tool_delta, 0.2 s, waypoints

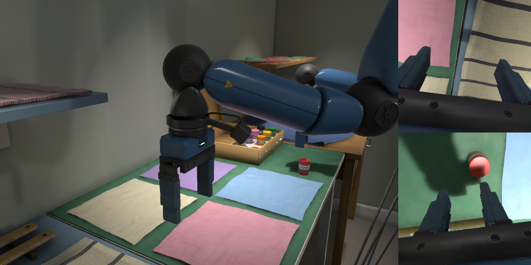R 348 323 1007, 1 100 1, -52 1 -85, 44. L -18 260 481, 0 100 0, -52 0 -85, 94. Base. Camera 426, 0 27 96, 100 1 0

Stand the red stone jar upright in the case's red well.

R516521513499500500500 L500500500 B500500500
